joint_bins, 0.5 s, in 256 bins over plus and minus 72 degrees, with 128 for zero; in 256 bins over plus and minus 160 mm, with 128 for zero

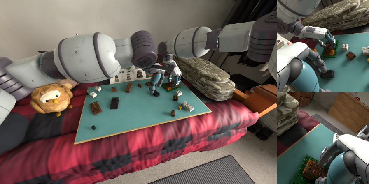R joints -38 145 53 71 120 -105 -164, 777 -354 59, 1 -4 -100, -98 -21 -1, 25, tips 22 33 153, 35 77 155, 10 79 154. L joints 124 23 -81 117 61 -76 55, 635 -166 160, 0 0 -100, -77 64 0, 45, tips 21 -25 153, 33 -90 154, 9 -91 155. Torso joints 272. Camera 260 -12 482, 73 -12 -67, -16 -99 0

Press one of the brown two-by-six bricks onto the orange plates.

127 128 128 127 128 129 128 22 128 128 128 128 128 128 128 128 128 128 128 128 128 128 128 128 96 128 128 128 128 128 128 128 128 128 128
